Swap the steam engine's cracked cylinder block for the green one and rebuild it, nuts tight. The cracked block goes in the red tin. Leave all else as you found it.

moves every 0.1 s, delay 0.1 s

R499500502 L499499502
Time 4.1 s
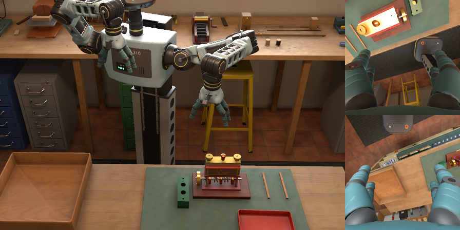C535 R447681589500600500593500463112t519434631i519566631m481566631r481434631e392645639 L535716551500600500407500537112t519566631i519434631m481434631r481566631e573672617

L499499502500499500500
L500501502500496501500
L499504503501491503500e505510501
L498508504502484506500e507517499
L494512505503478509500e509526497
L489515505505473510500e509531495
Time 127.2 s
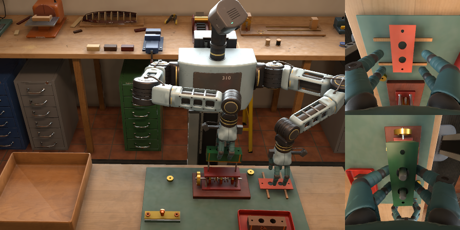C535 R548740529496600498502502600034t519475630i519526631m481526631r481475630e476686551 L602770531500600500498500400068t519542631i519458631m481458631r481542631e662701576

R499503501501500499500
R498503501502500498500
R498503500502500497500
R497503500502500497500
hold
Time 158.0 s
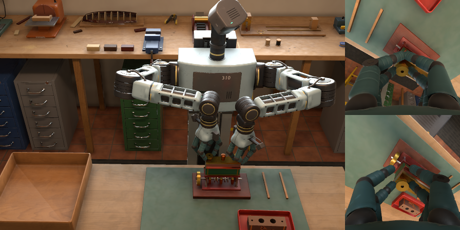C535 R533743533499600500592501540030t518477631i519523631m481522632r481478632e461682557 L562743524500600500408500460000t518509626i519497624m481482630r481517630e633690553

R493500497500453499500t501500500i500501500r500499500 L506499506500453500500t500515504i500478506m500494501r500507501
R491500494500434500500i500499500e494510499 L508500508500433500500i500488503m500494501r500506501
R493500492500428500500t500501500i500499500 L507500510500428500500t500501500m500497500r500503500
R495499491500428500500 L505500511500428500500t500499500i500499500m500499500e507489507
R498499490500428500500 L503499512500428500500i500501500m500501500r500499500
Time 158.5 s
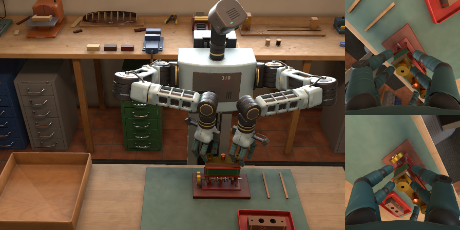C535 R530743531500600500540500591031t519476631i519524631m481524631r481476631e458686557 L565743527499600500460499408035t518526631i519474631m481476631r481524631e637687556

R500500489499428500500 L500499512500428500500
R502500490499427500500 L497499512501428500500
R504500491499428500500i500499500r500502500 L495500511501427500500m500502500r500499500
R507500493499428500500t500504500i500495500m500491500r500505500 L493500510501428500500t500490500i500510500m500506500r500495500e493486502
R509499494499428500500r500505500 L491500509500428500500
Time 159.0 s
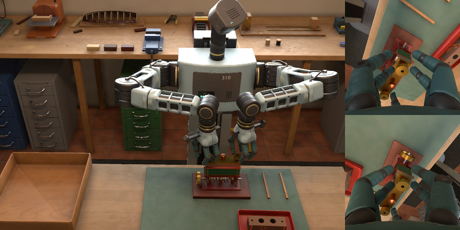C535 R531743526500600500436500577030t518477631i519523631m481524631r481477631e460691554 L564743532500600500565500424033t518525631i519476631m481477631r481523631e636682557

R508499497499443500500t500504500i500495500m500496500r500505500 L492499506500443500500t500495500i500505500m500506500r500495500
R504499499500467500500t500504500i500495500m500501500r500503500 L495499504500467500500t500497500i500504500m500500499r500495500
Rt500504500i500495500r500501500 Lt500496498i500507497m500509497r500492497
Rt500501500i500498499m500497499r500504499 Lt500485493i500524488m500525488r500475488
Rt500511495i500482492m500478492r500522491 L500499501t500476486i500536476m500540476r500461476
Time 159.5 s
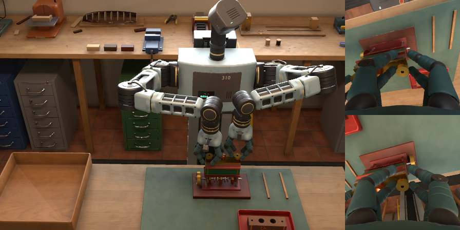C535 R533743525500600500403500524016t518483631i519516631m481521631r481480632e462693553 L562743533500600500597500476011t518514630i519487630m481481631r481518631e634679557

Rt500523487i500465477m500460477r500540476 Lt500476485i500534474m500544469r500458470
Rt500531480i500457464m500451461r500549460 Lt500485491i500523484m500539475r500462476
Rt500521486i500470474m500454464r500547463 Lt500491495i500515490m500532482r500469483
Rt500515491i500478483m500460472r500542471 Lt500497499i500506496m500524489r500477490
R499499502t500509494i500485489m500466480r500535479 Lt500503502i500497501m500514495r500487495
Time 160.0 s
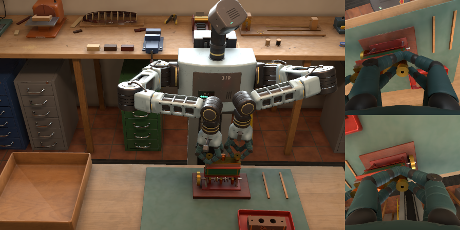C535 R533743525500600500403500525000t518493626i519502625m481517631r481482631e462693553 L562743533500600500597500475000t518507626i519497625m481483631r481517631e634679557

Rt500503498i500493495m500474487r500527486 Lt500510504i500488505m500504499r500497499
Rt500497501i500502500m500483493r500519492 Li500488504
Rt500491503i500512504m500493497r500509497 Lt500501500i500499500m500513495r500488496
Rt500489504i500514505m500496499r500506498 Lt501484492i500521488m500531484r500471485
Rt500502500i500498499m500482493r500521492 Lt501471481i500539469m500546465r500455466
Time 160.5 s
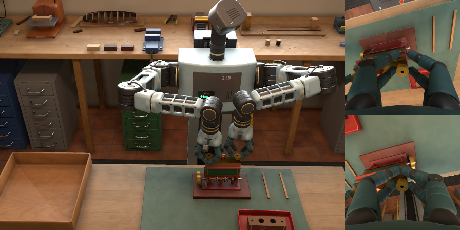C535 R533743525500600500403500525005t518486628i519508626m481518631r481481631e462693553 L562743533500600500597500475009t518514629i519489628m481482631r481518631e634679557

Rt500522488i500471480m500460474r500542473 Lt500470477i500539460m500552451r500449452
Rt500535474i500456456m500449450r500554449 Lt500478484i500530472m500548459r500453461
Rt500527478i500465463m500449449r500553447 Lt500484490i500523481m500543469r500458470
R498499503500511500500t501521485i500472474m500452458r500550456e499497501 L501499500500511500500t500489494i500516488m500537477r500464478
R495499504500534500500t501516490i500479483m500457468r500546466 L505499499500534500500t500495497i500509494m500530484r500472485
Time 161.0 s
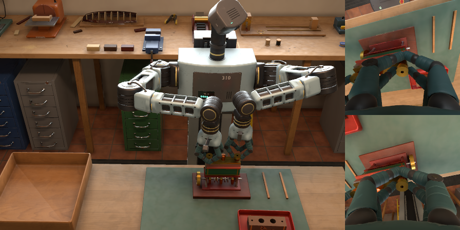C535 R533743525500600500403500525000t518492625i519500622m481516630r481482631e462693553 L562743533500600500597500475000t519507626i519498623m481483631r481517630e634679557

R492499507500556500500t500510493i500486489m500463475r500540474 L507499496500556500500t500501500i500500499m500522490r500480491
R492499509500568500500t500505497i500493495m500470483r500533482 L508499494499568500500t500507502i500492503m500512495r500489496
R493499511500572500500t500499500i500501500m500478489r500525488e493490506 L507499492499571500500t500511504i500484506m500504499r500497499
R495499512500572500500t500493503i500510504m500487495r500516494e494489506 L505499491499572500500t500504502i500494503m500513496r500489496
R497499513500572500500t500488505i500518507m500497499r500506498e497489505 L502499490500572500500t500483492i500521486m500537479r500465480
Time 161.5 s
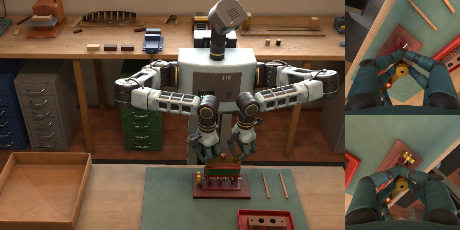C535 R530743528500600499459501591000t519490626i519502622m481517630r481482631e458689556 L565743531499600500542500409012t519516629i519488627m481481631r481518630e637685557

R500499513501572500500t500495503i500508504m500488496r500514495e498490504 L500499490500572500500t500467477i500542461m500551455r500451457
R502500512501572500500t500517492i500479487m500465479r500539478 L497499490499573500500t500469475i500540458m500553447r500449449
R504500511501572500500t500534477i500458462m500450456r500552454 L495499491499573500500t500478483i500529472m500550454r500451456e493507494
R506500510500572500500t500529480i500463466m500452458r500551456 L493499493499572500500t500481487i500525478m500548460r500454462e492506494
R508499509500572500500t500510494i500486489m500466479r500536478 L491499494499572500500t499494497i500509494m500533480r500468481e490506493
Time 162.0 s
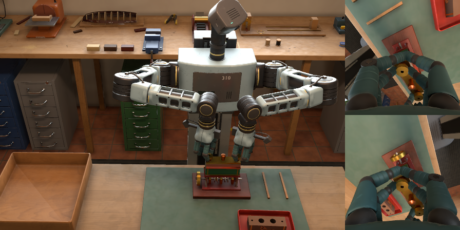C535 R531743532500600500564500577000t518492625i519500621m481517630r481483631e459684557 L564743526500600501436500423000t519507625i519499621m481483631r481517630e635689554

R506499506500550500500t500490504i500514507m500493497r500508496 L493499497499550500500t499513505i500484507m500507497r500494498
R499499502500504500500t500480507i500528510m500507501r500494500 L500499501500503500500t500522506i500472509m500494500r500506500
R494499498501460500500m500507500r500493500 L505499505500460500500t500520506m500493501r500507501
R491500495500436500500t500489503i500518505m500507500r500493500 L508499508500436500500t500511503i500483505m500493501r500507501
R493500492500429500500i500507502m500504500r500497500 L507500510500429500500t500502501i500494502m500496500r500504501e508491507
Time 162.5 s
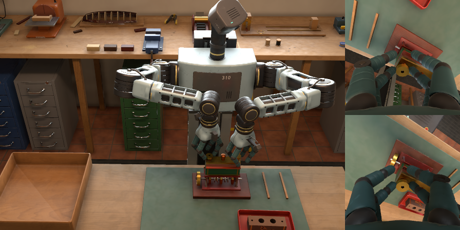C535 R531743533499600500579500562033t518474631i519523630m481522631r481478631e459684557 L563743525500600500421500438036t519528631i519476630m481478631r481522631e635689554

R495500491500428500500t500501500i500501501m500501500 L505500511500428500500t500498500i500499501m500499500r500501500
R497499490500428500500m500499500r500501500 L503499512500428500500i500501501r500499500
R499499490500428500500t500502500i500498500 L500499513500428500500t500497500i500502500m500501500
R502500490499428500500e504507496 L498499512500428500500i500502500
R504500491499428500500 L496500511500428500500
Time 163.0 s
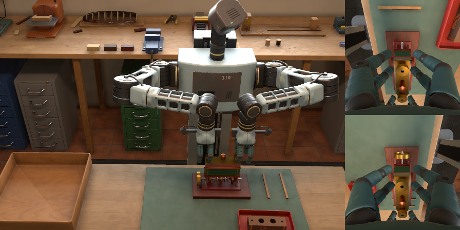C535 R530743529500600500480500598035t518475631i519526631m481524631r481476631e459689556 L565743530500600500521500402036t519526632i519474631m481476631r481524631e637685557

R506500492499428500500t500505499i500491500m500491500r500504500 L493500510500428500500t500494500i500510500m500506500r500495500e493486502
R508499494499428500500i500490500 L491500509500428500500i500510500e490485501
R506499496500450500500t500505500i500494500m500496500r500504500 L493499506500450500500t500494500i500505500m500506500r500495500
R500500501500496500500t500504500i500496500r500504500 L500499502501496500500t500494500i500505500m500506500r500495500
R495500505500540500500t500504500i500497500m500501500r500499500 L506499497501540500500t500495498i500506498m500506498r500494498
